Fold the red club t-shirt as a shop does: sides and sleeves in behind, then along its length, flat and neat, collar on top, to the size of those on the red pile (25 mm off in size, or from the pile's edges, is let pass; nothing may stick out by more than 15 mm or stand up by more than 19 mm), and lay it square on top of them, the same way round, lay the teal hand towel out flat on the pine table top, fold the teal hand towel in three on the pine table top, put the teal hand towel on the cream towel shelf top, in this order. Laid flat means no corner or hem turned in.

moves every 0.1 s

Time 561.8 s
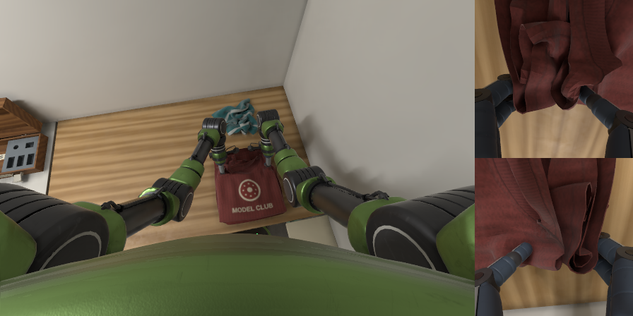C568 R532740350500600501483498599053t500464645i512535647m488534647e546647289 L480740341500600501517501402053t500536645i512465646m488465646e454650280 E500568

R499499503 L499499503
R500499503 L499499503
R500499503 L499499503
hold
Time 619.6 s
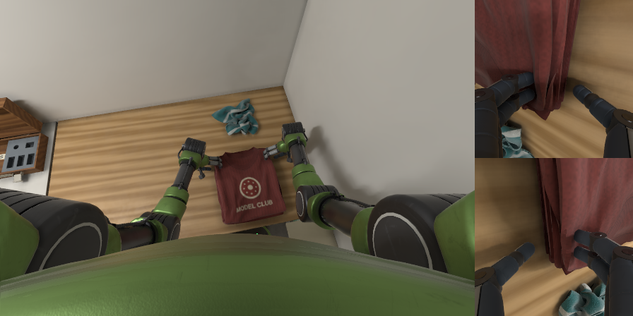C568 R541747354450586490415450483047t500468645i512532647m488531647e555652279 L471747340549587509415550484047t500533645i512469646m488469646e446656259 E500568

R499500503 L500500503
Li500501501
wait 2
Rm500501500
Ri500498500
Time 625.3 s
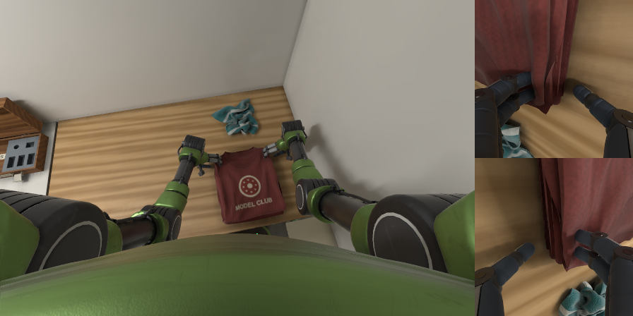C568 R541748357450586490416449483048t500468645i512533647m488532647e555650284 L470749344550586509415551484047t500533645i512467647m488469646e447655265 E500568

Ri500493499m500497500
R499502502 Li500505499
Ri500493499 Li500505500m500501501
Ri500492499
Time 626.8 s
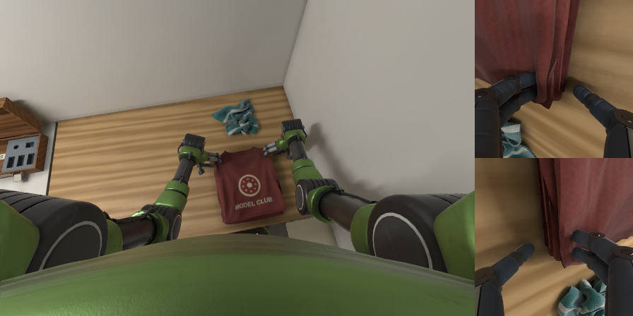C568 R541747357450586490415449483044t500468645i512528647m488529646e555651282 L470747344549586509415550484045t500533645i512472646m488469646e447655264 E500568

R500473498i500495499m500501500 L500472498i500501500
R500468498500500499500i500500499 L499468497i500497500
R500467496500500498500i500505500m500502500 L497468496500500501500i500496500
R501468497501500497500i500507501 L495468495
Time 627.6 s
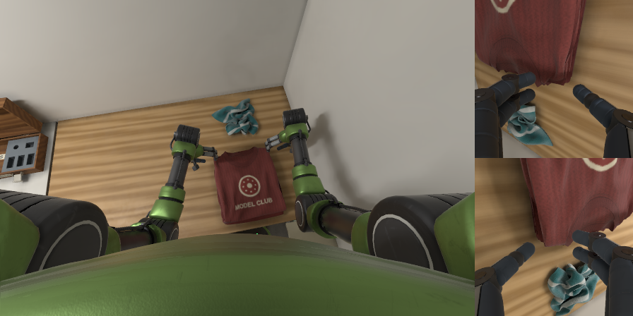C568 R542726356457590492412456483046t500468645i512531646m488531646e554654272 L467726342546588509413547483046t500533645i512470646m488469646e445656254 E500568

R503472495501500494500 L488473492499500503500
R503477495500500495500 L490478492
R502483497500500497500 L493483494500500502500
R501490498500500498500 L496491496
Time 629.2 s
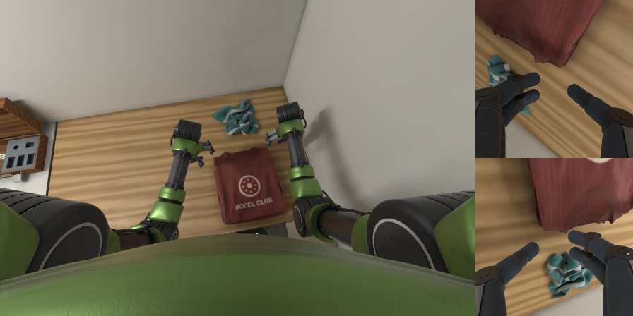C568 R541717359467594500408467479037t500472645i512526646m488527647e553654270 L464718344532591525424541449036t500527645i512474646m488474646e445656253 E500568

R496500507504499498500m500501500 L504501507501479499500t500502500i500498500m500498500
R496500507504499498500 L504501507501479499500
R496501508504499498500 L504501507501479498500
R495501507504499498500 L504501507500479498500
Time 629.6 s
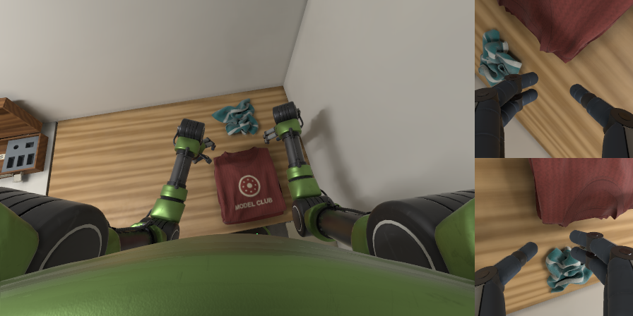C568 R539718362469595504407471476039t500471645i512528646m488528647e552654270 L466719347525591534440542432039t500529645i512472647m488473647e446656255 E500568

R495501508505499498500 L504501507500479497500
R495501507505499498500 L503501508500478496500
R496501507504499498500 L504501508499478496500
R496501507504499498500 L503501508499479495500
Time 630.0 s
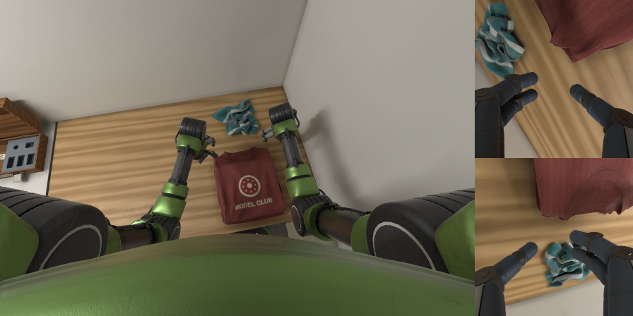C568 R537718366471595509407475473039t500471645i512528646m488528647e552654271 L467719350519590539462544418039t500529645i512472646m488472647e446656257 E500568

R496500508504499498500 L504501508498479495500
R495501508504499498500 L503501508497479494500
R495501508504499498500 L503501508496479494500
R496501508504499498500 L503501508496480494500
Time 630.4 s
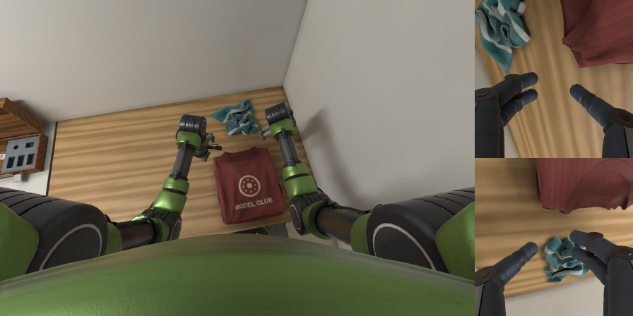C568 R536719369474596512407478471039t500471645i512528646m488528647e551654272 L468720353514590541488542410039t500529645i512472646m488472647e447656261 E500568

R496500508505499498500 L503501508497480494500
R496500507504499498500 L503500507497480494500
R496501507504499497500 L503500508497479494500
R495501507504499498500 L503500508497479494500
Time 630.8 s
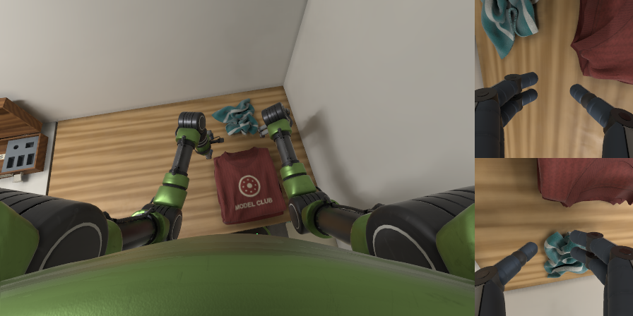C568 R535719372476596517407482469039t500471645i512528646m488528647e550653273 L469720356511591540513539409039t500529645i512472646m488472647e447655265 E500568

R495501507504499498500 L503501508497479494500
R496501507504499498500 L503501507497480494500
R496501507504499497500 L503500508497480494500
R497501507504499497500 L503500507497480494500
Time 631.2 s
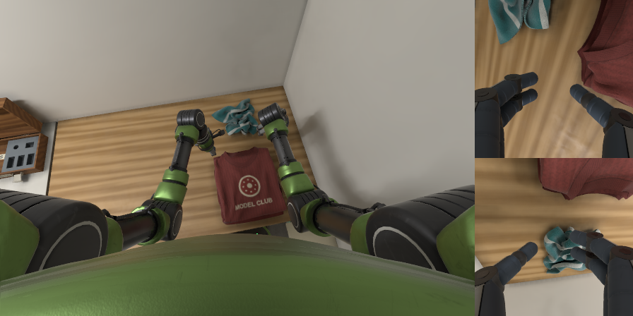C568 R533720375479595521407486467039t500471645i512528646m488528647e549653274 L470721359507592539539533414039t500529645i512472646m488472647e447655267 E500568

R496500507504499498500 L503500508498479494500
R496500507503499498500 L503501507498479494500
R496501506503498498500 L503500507498479494500
R496501507503498498500 L502500507497480494500
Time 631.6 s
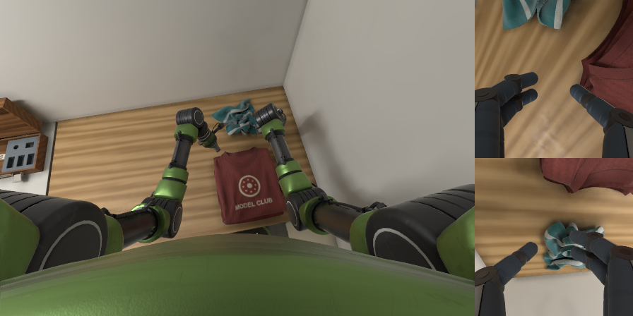C568 R532720378481595525407490465039t500471645i512528646m488528647e548653275 L471721362504593537562527426039t500529645i512472646m488472647e447654269 E500568

R496501507504499498500 L502500507497480494500
R496501507504499498500 L502500507497479494500
R496501506503499498500 L503500507498479495500
R497501506503499497500 L503500507498479495500
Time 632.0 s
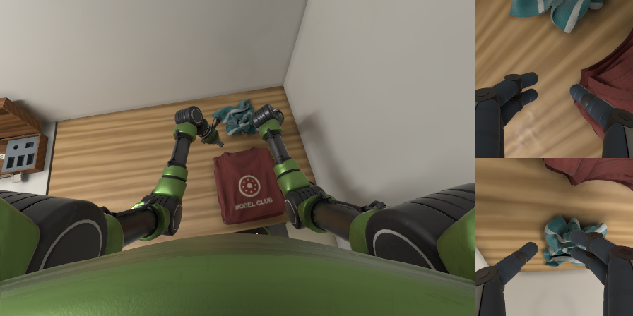C568 R530721380483594528407494463039t500471645i512528646m488528647e548652276 L472722365501594534580520444039t500529645i512472646m488472647e447654270 E500568

R496501506503499497500 L503500507498479495500
R497501506503498497500 L502500507497479494500
R496500507503498498500 L502500507497479495500
R497501506503499498500 L502500507497480495500
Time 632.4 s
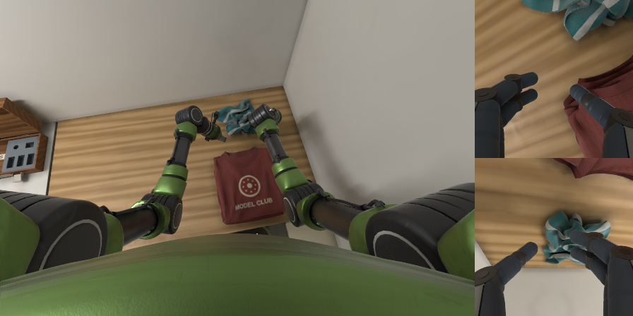C568 R529722383485594531408499461039t500471645i512528646m488528647e546652278 L472722368498595531593513466039t500529645i512472646m488472647e447654271 E500568

R497501506503499498500 L502500507497480495500
R497501505503499498500 L502500507497479495500
R497501505503499498500 L502500506497479496500
R497501504503499498500 L502500505497483497500
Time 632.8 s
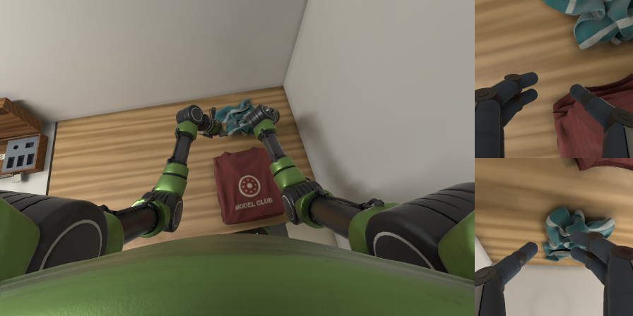C568 R528722385487593534408502460039t500471645i512528646m488528647e545651279 L473722370496596526599506490039t500529645i512472646m488472647e448653272 E500568

R498500504 L501499503498487498500
L500499502499493498500
hold
R500499499
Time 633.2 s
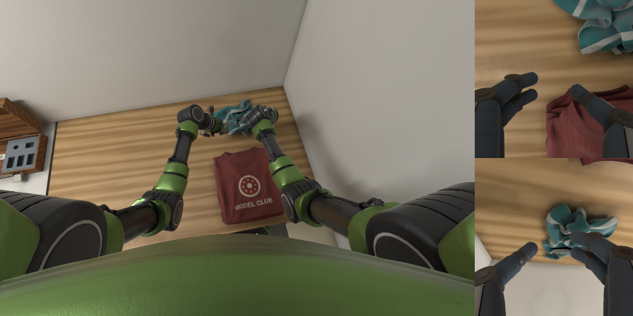C568 R527722387488593536409504460039t500471645i512528646m488528647e545651280 L473722372496597523600504502039t500529645i512472646m488472647e448653273 E500568

hold
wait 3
L501499498
hold
hold
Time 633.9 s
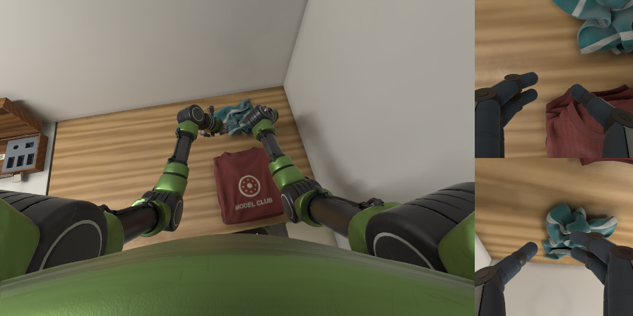C568 R527722387488593536409504460039t500471645i512528646m488528647e545651280 L473722371496597524600504502039t500529645i512472646m488472647e448653273 E500568

hold
L500499499
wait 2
Re500506500 L500498499e500505500
Re500509499 Le500509500
Re501513498 Le500512499
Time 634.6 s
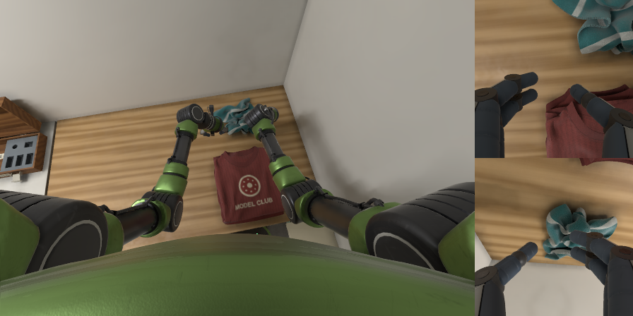C568 R528721387488593536409504460039t500471645i512528646m488528647e545650280 L473720371496597524600504502039t500529645i512472646m488472647e448653272 E500568

R500498499e501513499 Le500513500
Re501515499 Le500515500
Re501517499 Le500517500
Re501519499 Le500519500
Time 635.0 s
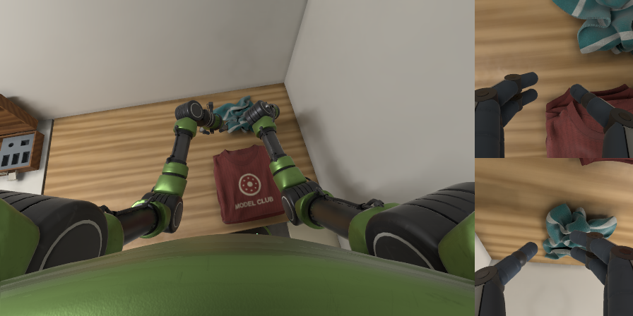C568 R527715387488593536409504460039t500471645i512528646m488528647e545651279 L473715371496597524600504502039t500529645i512472646m488472647e448653272 E500568

Re501521499 Le500520501
Re500522499 Le500522501
Re500524500 Le500523501
Re500525500 Le500524502
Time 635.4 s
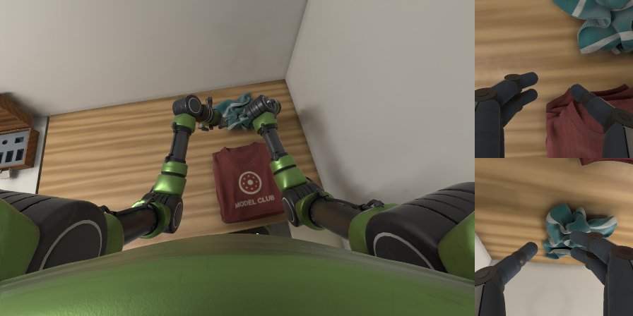C568 R527707387488593536409504460039t500471645i512528646m488528647e546650278 L473707371496597524600504502039t500529645i512472646m488472647e448652272 E500568

R500498499e500525501 Le500525503
Re500525501 Le501525503
Re499525502 Le501525504
Re499525503 Le501525505
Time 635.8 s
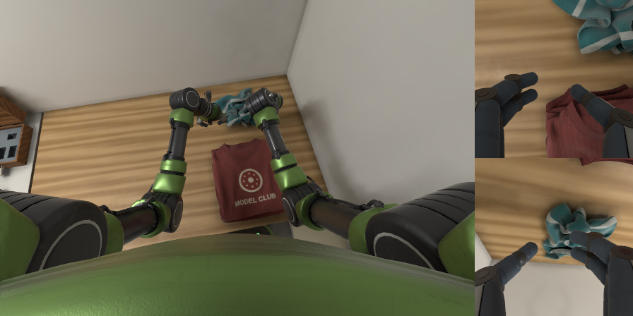C568 R527698387488593536409504460039t500471645i512528646m488528647e546650278 L473698372496597524600504502039t500529645i512472646m488472647e448652272 E500568

Re499525503 L500499499e501525505
Re499525504 Le501524506
Re499524504 Le501524506
Re499524505 Le501523507
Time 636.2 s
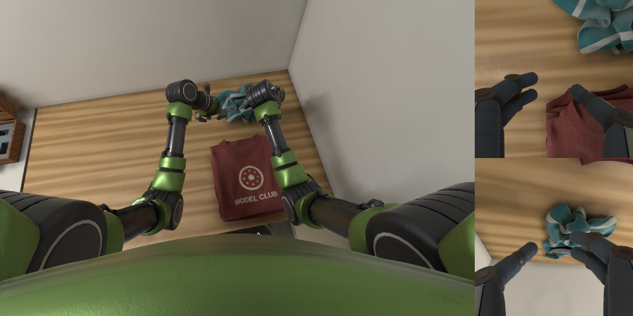C568 R527689387488593536409504460039t500471645i512528646m488528647e545650278 L473689371496597524600504502039t500529645i512472646m488472647e448652274 E500568

Re498523505 Le501523507
Re498523506 Le501523508
Re498523507 Le501523509
R500500499e498523507 Le501523509
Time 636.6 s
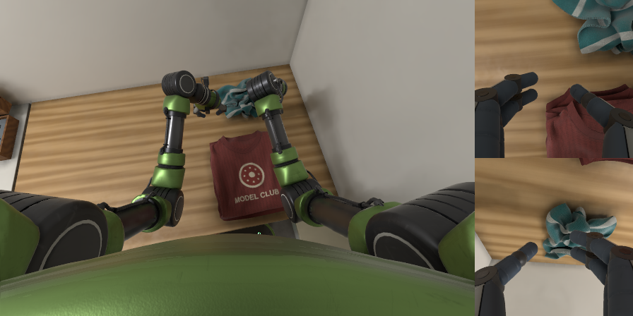C568 R527680387488593536409504460039t500471645i512528646m488528647e545650280 L473679372496597524600504502039t500529645i512472646m488472647e448651276 E500568

Re498523507 Le501522510
Re498522508 Le501522510
Re498520508 L500500499e501520510
Re498516507 Le501516508
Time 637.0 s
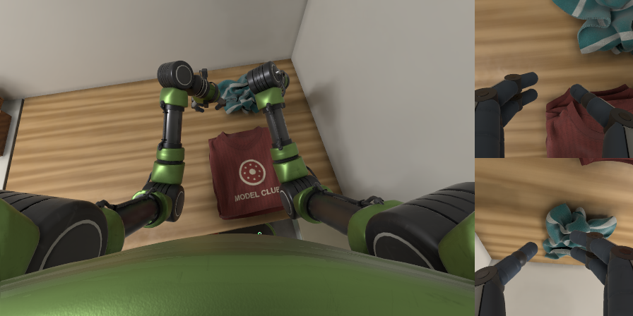C568 R527671387488593536409504460039t500471645i512528646m488528647e544649282 L473671372496597524600504502039t500529645i512472646m488472647e448651279 E500568

R501500499e498513506 Le501513507
Re499510505 Le501510506
hold
R500500499e499506503 Le501506504
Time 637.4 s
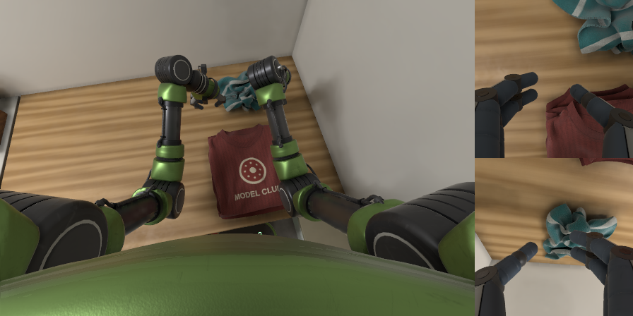C568 R528667387488593536409504460039t500471645i512528646m488528647e544649284 L473667371496597524600504502039t500529645i512472646m488472647e449651281 E500568

Re499504503
hold
hold
hold
B501500500
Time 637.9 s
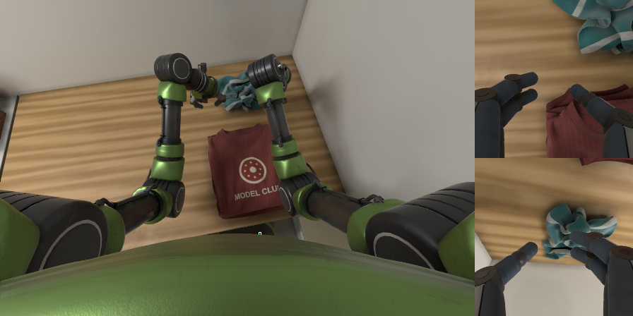C568 R527666387488593536409504460039t500471645i512528646m488528647e543649284 L473666372496597524600504502039t500529645i512472646m488472647e449651281 E500568

B507501500
B519504500
B532506500
B540507500
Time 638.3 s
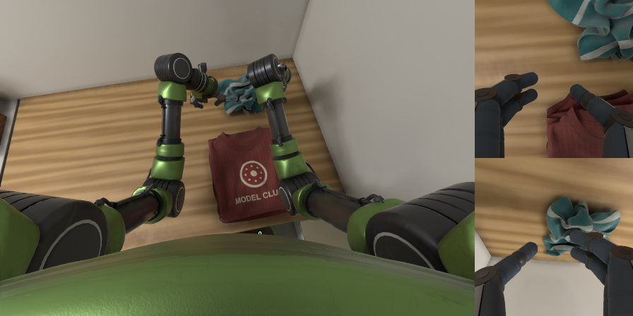C567 R527666388488592536409504460039t500471645i512528646m488528647e543649287 L473665373496597524600504502039t500529645i512472646m488472647e448651284 E500568

B541507500
B535506500
B522504500
hold
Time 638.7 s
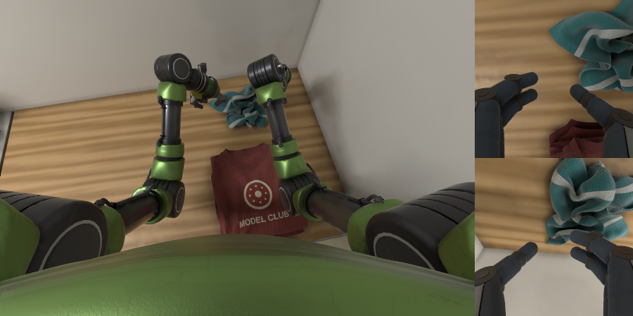C568 R528667385488593535409504460039t500471645i512528646m488528647e544649281 L473667370496597523600504502039t500529645i512472646m488472647e449650278 E500568

hold
hold
hold
hold
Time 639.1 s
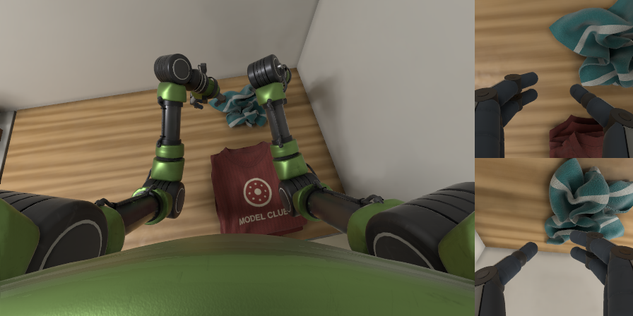C568 R527666387488592536409504460039t500471645i512528646m488528647e543649286 L473665372496597524600504502039t500529645i512472646m488472647e448651283 E500568

hold
hold
hold
hold
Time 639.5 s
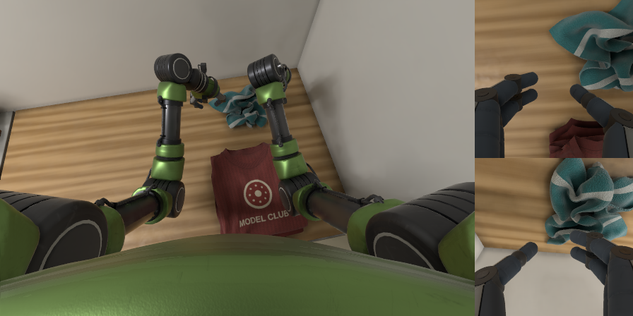C568 R528666387488593536409504460039t500471645i512528646m488528647e544649284 L473666371496597524600504502039t500529645i512472646m488472647e449651281 E500568

hold
hold
hold
R498500506 L501500505499500500500
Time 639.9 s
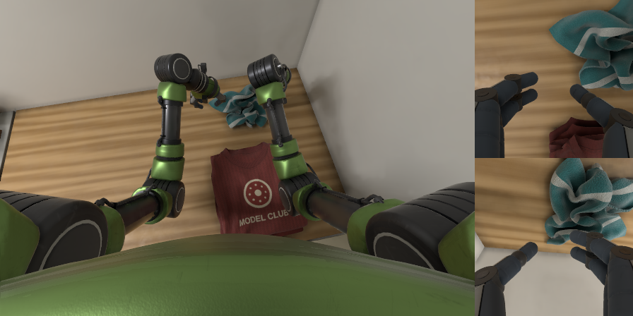C568 R527666387488593536409504460039t500471645i512528646m488528647e543649284 L473666372496597524600504502039t500529645i512472646m488472647e449651281 E500568

R496499513499499499500 L502501510498500500500
R493500524498498498500 L503503517497500500500
R492502532498498497500 L503505524496500499500
R491504537498498497500 L503508528496500499500
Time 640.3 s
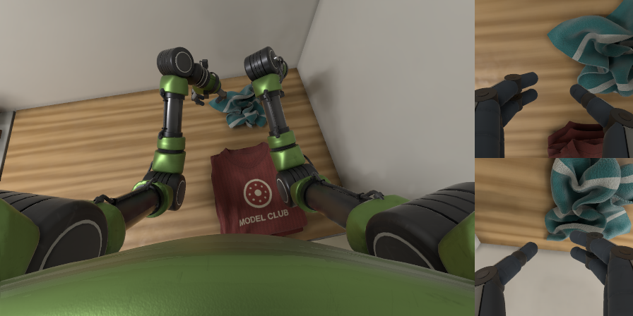C568 R525667394490594534409505458039t500471645i512528646m488528647e541646291 L474667377496598520600504501039t500529645i512472646m488472647e449648287 E500568

R490506537498498497500 L503509529496500499500
R490508536498498498500 L503512528495500499500
R490510535498498498500 L503514527495499499500
R491513534498498498500 L502518527495499499500
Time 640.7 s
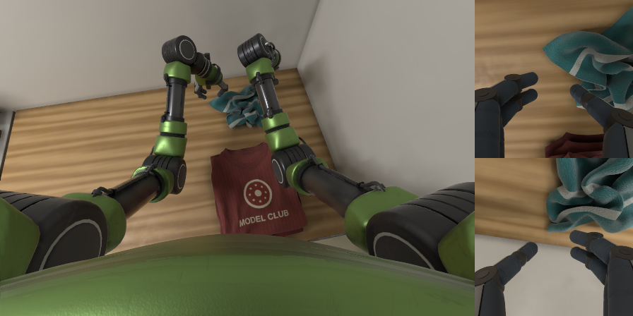C568 R522670407492595531411507456039t500471645i512528646m488528647e537638302 L475671387497599514600502502039t500529645i512472646m488472647e450643297 E500568

R491517533499498498500 L501521526495500499500
R492522529499498498500 L500525523495500499500
R493526524500498498500 L500527520496500499500
R495525517 L500524514497500499500
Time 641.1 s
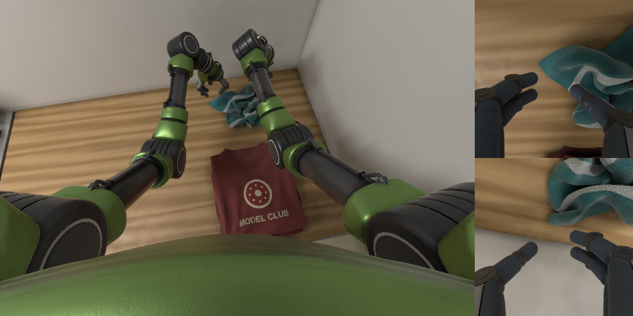C568 R519677418494596529412508453039t500471645i512528646m488528647e534630312 L475680396499600507600501502039t500529645i512472646m488472647e450637305 E500568

R497520510 L499519509498500500500
R499511505500500500500 L499510504499500500500
R500504501 L500504501
hold
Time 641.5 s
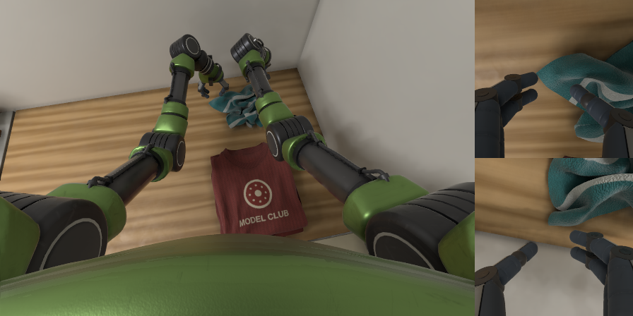C568 R518683421494596528412509453039t500471645i512528646m488528647e533626315 L475685398499600505600501502039t500529645i512472646m488472647e450635308 E500568

hold
hold
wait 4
R501502498499501503500 L499502499
R502506498498501506500 L498506500499500499500
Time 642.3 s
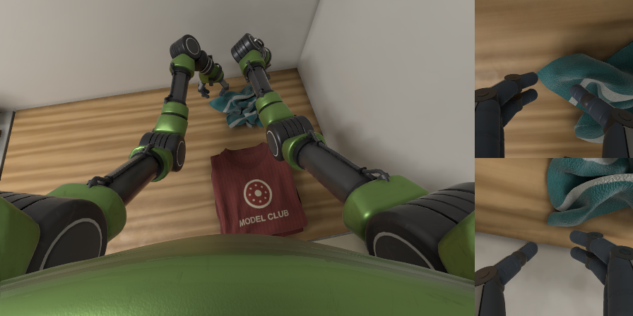C568 R518683421493596528412507454039t500471645i512528646m488528647e533626315 L475686398499600505600501502039t500529645i512472646m488472647e450635309 E500568

R503512498495502510500 L496512500499500498500
R504517499494503513500 L496515500499500498500
R504520499494503513500 L496518499499500498500
R503520499495502510500 L497518499
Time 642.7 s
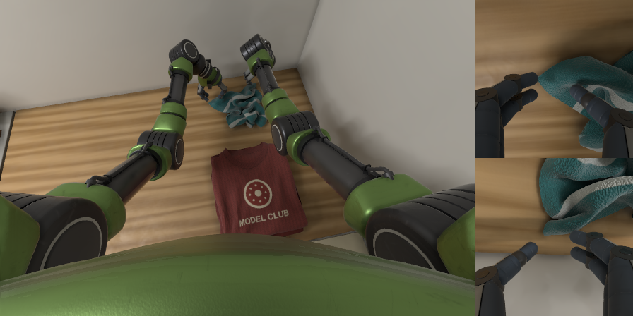C568 R519690421480595522410491456039t500471645i512528646m488528647e536624317 L474692399501600503600498502039t500529645i512472646m488472647e449634309 E500568

R502516498497501506500 L498515499
R501512498 L499511499
R500509498 L500508499500500500500
R500507498 L500507499
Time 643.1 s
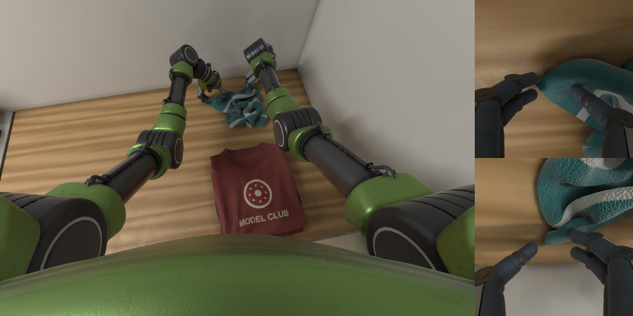C568 R519695421476595520411487457039t500471645i512528646m488528647e537623319 L473696399502600503600498502039t500529645i512472646m488472647e449634310 E500568

R500507498 L500507499
R500507498 L500506499
R500506499 L500505499
R500504499 L500503499
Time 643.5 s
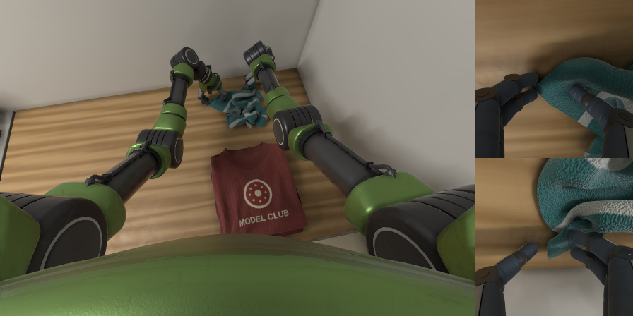C568 R519697421476595520411487457039t500471645i512527646m488528647e537622320 L473698399502600503600498502039t500529645i512472646m488472647e449633310 E500568

L500502499
R501501498
Ri500501501
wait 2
R499501498500500502500t500505500i500496501m500495500 L502501499t500496500i500505500m500504500
